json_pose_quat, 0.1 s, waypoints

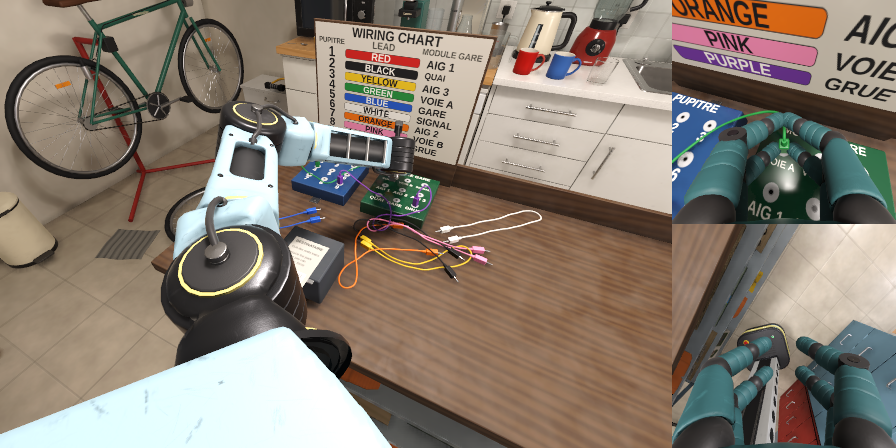R 395 -287 195, 0 0 -100, -23 -97 0, 25, tips 19 -20 131, 19 20 131, -19 20 131, -19 -20 131. L 517 672 73, 44 67 -60, 83 -55 0, 0, tips 19 4 130, 19 -5 131, -19 -10 131, -19 11 130. Base. Head 66 44. Camera 83 73 532, 29 66 -69, 92 -40 0
{"right": {"position": [0.395, -0.287, 0.195], "rotation": [0.001, -0.993, 0.115, -0.001], "gripper": 0.025, "thumb": [0.019, -0.020, 0.131], "index": [0.019, 0.020, 0.131], "middle": [-0.019, 0.020, 0.131], "ring": [-0.019, -0.020, 0.131]}, "left": {"position": [0.517, 0.672, 0.073], "rotation": [0.212, -0.786, -0.423, -0.397], "gripper": 0.000, "thumb": [0.019, 0.004, 0.130], "index": [0.019, -0.005, 0.131], "middle": [-0.019, -0.010, 0.131], "ring": [-0.019, 0.011, 0.130]}, "base": [0.000, 0.000, 0.000], "head": [1.156, 0.760]}

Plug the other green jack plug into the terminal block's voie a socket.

{"right": {"position": [0.396, -0.286, 0.195], "rotation": [0.003, -0.993, 0.115, -0.003], "thumb": [0.019, -0.021, 0.131], "index": [0.019, 0.021, 0.130], "middle": [-0.019, 0.021, 0.131], "ring": [-0.019, -0.021, 0.131]}, "left": {"position": [0.518, 0.674, 0.063], "rotation": [0.211, -0.788, -0.424, -0.393], "thumb": [0.019, -0.021, 0.114], "index": [0.019, 0.030, 0.104], "middle": [-0.019, 0.024, 0.107], "ring": [-0.019, -0.023, 0.107]}, "head": [1.154, 0.760]}
